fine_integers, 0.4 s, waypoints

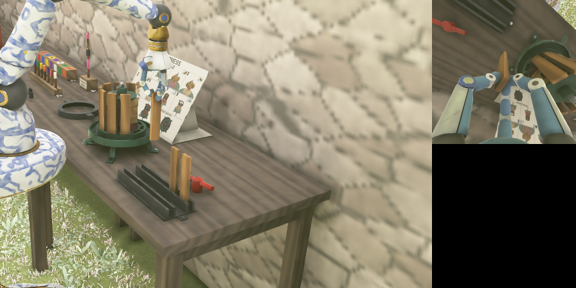R 486 -115 247, -1 0 -100, -1 100 0, 5, tips 0 -15 145, 5 7 142, -5 7 142. Base. Camera -359 -1486 764, 58 72 -39, 80 -60 8
48602,-11461,24701,100,-31327,-74,545,0,-1466,14510,501,711,14192,-532,703,14206,0,0,0

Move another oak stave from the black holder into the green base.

50963,-4586,25450,9266,-29986,-203,2785,0,1600,12371,-2169,-1287,11563,2167,-1290,11529,-8,-15,-1
